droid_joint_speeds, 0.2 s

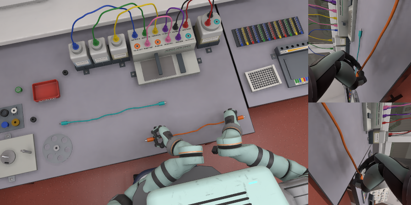R joints 3 39 -41 135 16 -126 75, 324 -281 776, 1 -62 -78, 100 3 0, 0, tips 15 30 90, 16 46 91, 6 38 54. L joints 16 -3 -60 106 17 -157 98, 317 44 774, -1 62 -79, -100 -2 0, 0, tips 15 -31 90, 16 -46 91, 6 -37 54. Torso joints 225. Base. Camera 188 71 1801, 25 -6 -97, -22 -98 0

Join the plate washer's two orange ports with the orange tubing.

[0.08, 0.07, 0.21, 0.07, 0.20, 0.30, 0.01, 1.00, 0.000, 0.000, 0.000, 0.000, 0.000, 0.000, 0.000, 0.000, 0.000, 0.12, 0.19, 0.10, 0.30, 0.10, 0.27, -0.02, 1.00, 0.000, 0.000, 0.000, 0.000, 0.000, 0.000, 0.000, 0.000, 0.000, 0.000, 0.000, 0.000, 0.00]
